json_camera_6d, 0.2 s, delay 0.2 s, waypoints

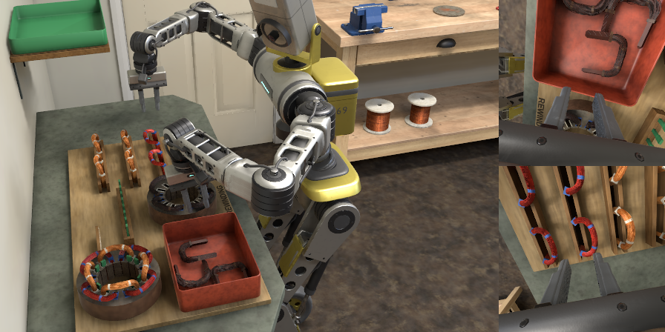R -308 -185 1865, 1 84 55, -96 16 -22, 32. L -128 96 1489, 14 81 57, -95 27 -14, 32. Base. Camera 1028, -1 -84 -54
{"right": {"position": [-0.308, -0.185, 1.865], "rotation": [0.268, 0.523, -0.809, -0.963, 0.155, -0.219], "gripper": 0.032}, "left": {"position": [-0.128, 0.096, 1.489], "rotation": [0.263, 0.523, -0.811, -0.954, 0.267, -0.138], "gripper": 0.032}, "base": [0.000, 0.000, 0.000]}

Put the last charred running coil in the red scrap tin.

{"right": {"position": [-0.308, -0.184, 1.866], "rotation": [0.268, 0.523, -0.809, -0.963, 0.155, -0.219], "gripper": 0.032}, "left": {"position": [-0.118, 0.041, 1.573], "rotation": [0.262, 0.524, -0.810, -0.965, 0.140, -0.222], "gripper": 0.032}, "base": [0.000, 0.000, 0.000]}
